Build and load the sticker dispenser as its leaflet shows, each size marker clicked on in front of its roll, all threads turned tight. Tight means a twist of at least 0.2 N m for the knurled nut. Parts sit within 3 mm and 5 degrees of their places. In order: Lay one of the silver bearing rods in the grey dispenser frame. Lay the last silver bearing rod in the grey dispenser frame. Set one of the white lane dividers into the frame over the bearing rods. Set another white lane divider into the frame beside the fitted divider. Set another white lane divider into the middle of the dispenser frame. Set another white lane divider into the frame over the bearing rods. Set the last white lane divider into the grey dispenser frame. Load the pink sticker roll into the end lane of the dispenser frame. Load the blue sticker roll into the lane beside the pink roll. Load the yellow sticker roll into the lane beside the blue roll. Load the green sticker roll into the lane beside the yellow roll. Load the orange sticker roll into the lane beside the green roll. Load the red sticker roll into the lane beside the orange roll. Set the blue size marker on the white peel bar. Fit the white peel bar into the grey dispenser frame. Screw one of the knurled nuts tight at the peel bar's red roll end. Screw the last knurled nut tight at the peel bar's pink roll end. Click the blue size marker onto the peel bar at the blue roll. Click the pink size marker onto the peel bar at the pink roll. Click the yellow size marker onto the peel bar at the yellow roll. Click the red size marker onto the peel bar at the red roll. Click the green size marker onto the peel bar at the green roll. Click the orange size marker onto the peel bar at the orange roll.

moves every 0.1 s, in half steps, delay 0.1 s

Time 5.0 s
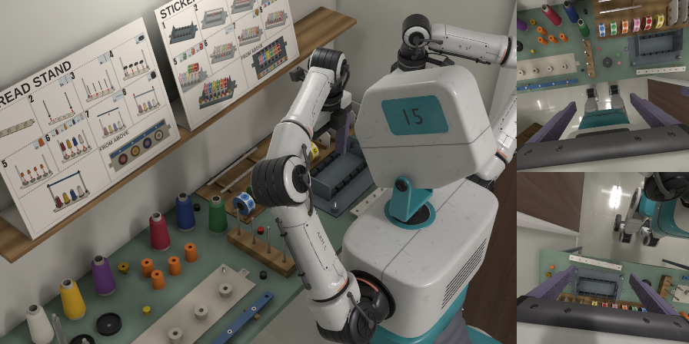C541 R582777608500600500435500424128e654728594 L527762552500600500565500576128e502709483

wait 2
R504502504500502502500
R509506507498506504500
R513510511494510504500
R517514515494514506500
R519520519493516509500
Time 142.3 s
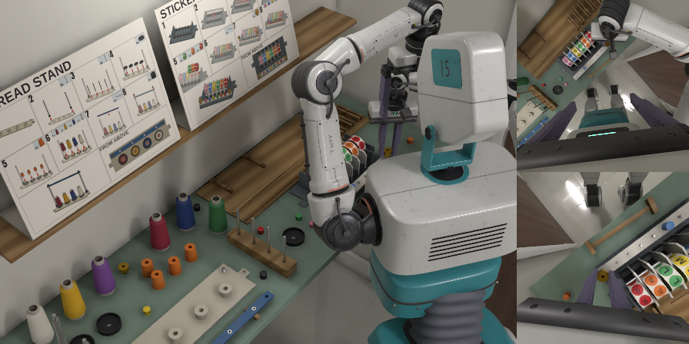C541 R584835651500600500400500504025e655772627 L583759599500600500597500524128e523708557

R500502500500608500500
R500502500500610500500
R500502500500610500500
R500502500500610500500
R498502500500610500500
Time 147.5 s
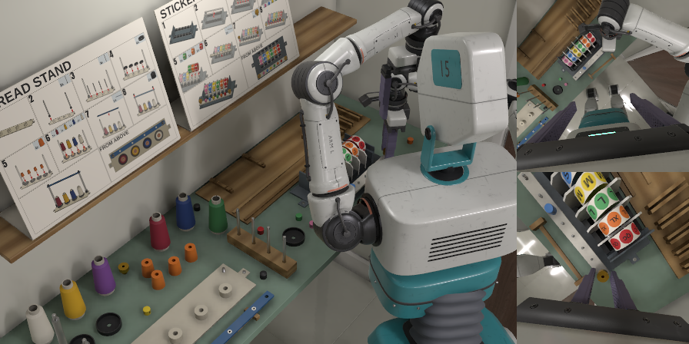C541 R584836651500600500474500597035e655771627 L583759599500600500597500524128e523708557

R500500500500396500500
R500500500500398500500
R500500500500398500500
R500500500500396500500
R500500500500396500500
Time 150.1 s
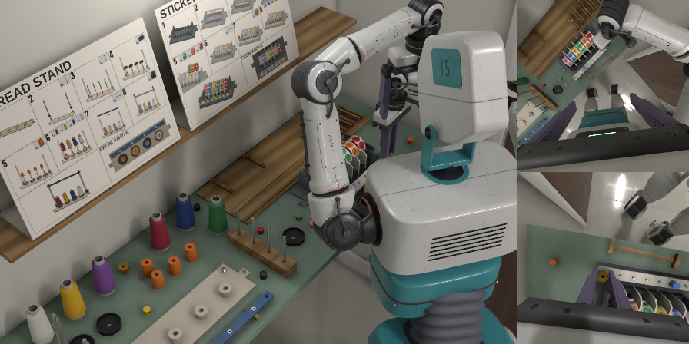C541 R584836651500600500430500429025e655773627 L583759599500600500597500524128e523708557

R500500500500604500500
R500500500500604500500
R500500500500604500500
R500500500500604500500
R500500500500604500500
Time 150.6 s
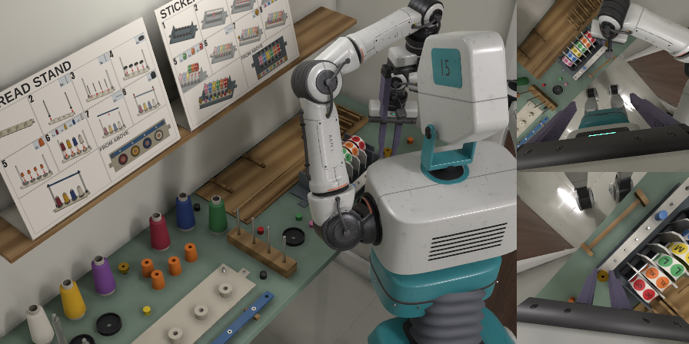C541 R584836651500600500402500519025e655772627 L583759599500600500597500524128e523708557

R500500500500602500500
R500500500500602500500e498492500
R500500500500604500500
R500500500500604500500
R500500500500604500500
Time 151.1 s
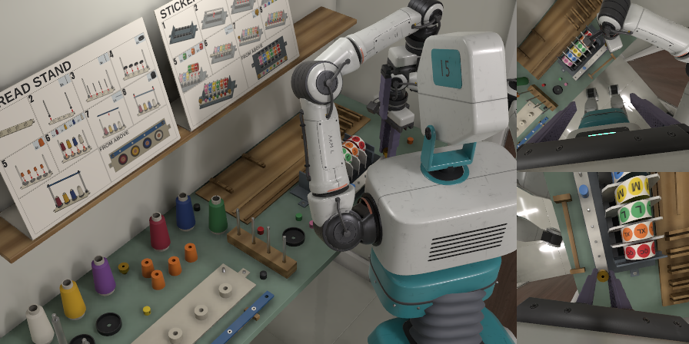C541 R584836651500600500470500595025e656771627 L583759599500600500597500524128e523708557

R500500500500604500500
R500500500500604500500
R500500500500604500500
R500500500500604500500
R500500500500604500500
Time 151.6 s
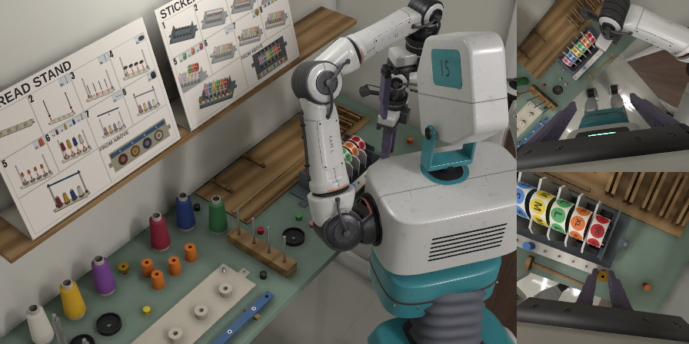C541 R584836651500600500554500584025e656771627 L583759599500600500597500524128e523708557

R500500500498604500500
R500500500498604500500e496492500
R500500500500602500500
R500500502500602500500
R500500502500604500500
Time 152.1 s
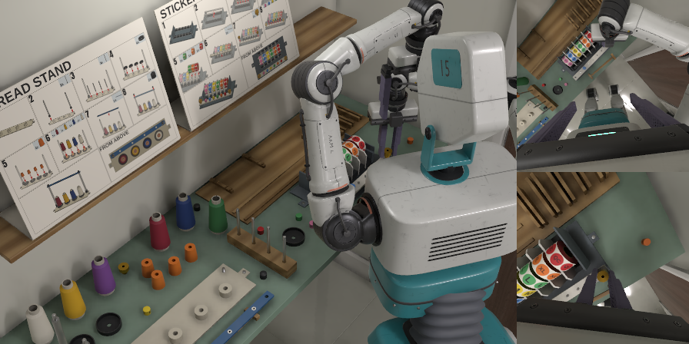C541 R584836651500600500600500493025e655770627 L583759599500600500597500524128e523708557

R500500502500604500500
R500500500500604500500
R500500500500604500500
R500500500500604500500
R500500500500604498500
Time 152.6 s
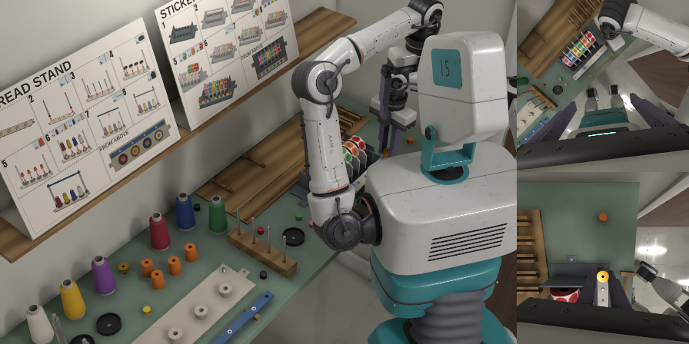C541 R584836651499600500558500418025e656769627 L583759599500600500597500524128e523708557

R500500500500596500500e496490500
R500500500500560500500
R500500500500522500500
hold
hold
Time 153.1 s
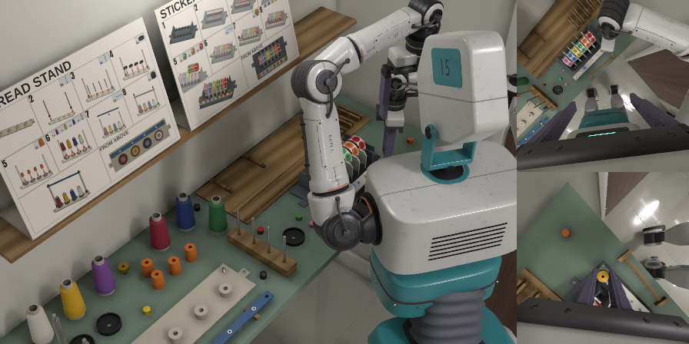C541 R584836651500600500495500400025e655768627 L583759598500600500597500524128e522707557

R500500500500500500510
hold
hold
hold
R500500500500492500500
R500500500500456500500
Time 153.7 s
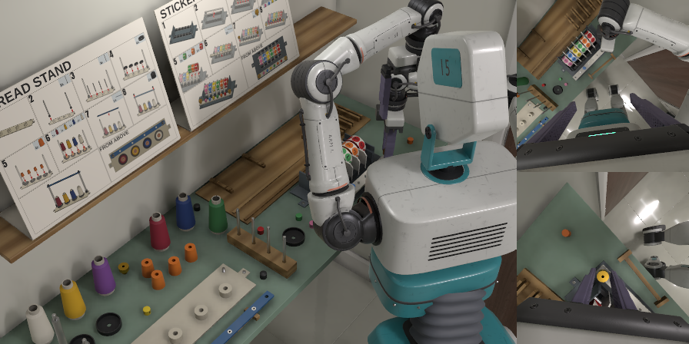C541 R584836651500600500496500400035e655768627 L583759599500600500597500524128e522707557

R500500500500418500500
R500500500500400500500
R500502500500396500500
R500500500500396500500
R500500500500396500500
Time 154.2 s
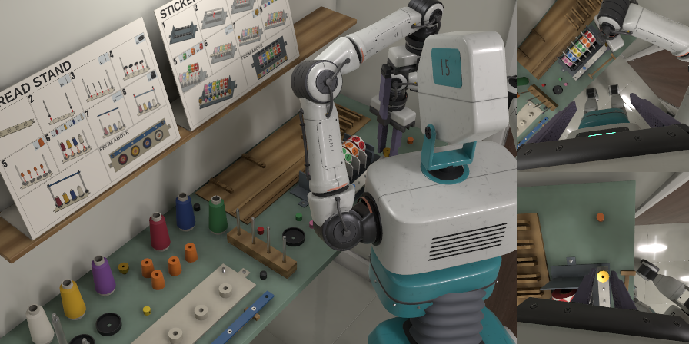C541 R584836651500600500569500428035e655769627 L583759599500600500597500524128e522707557

R500500500500396500500
R500500500500398500500
R500500502500398500500
R500500500500396500500
R500500500500396500500
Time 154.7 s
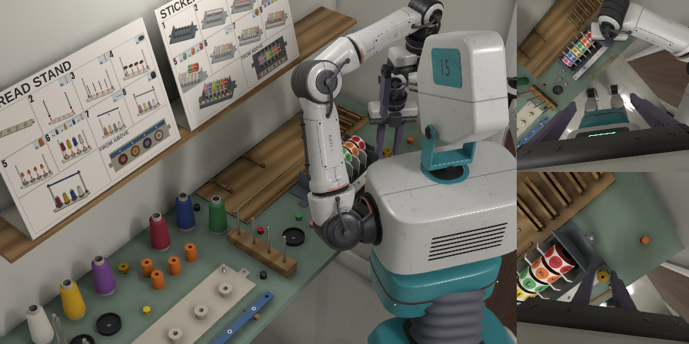C541 R584836651500600500596500526035e655770627 L583759599500600500597500524128e522707557

R500500500500396500500
R500500500500396500500
R500500500500396502500
R500500500500396502500
R500500500500398500500
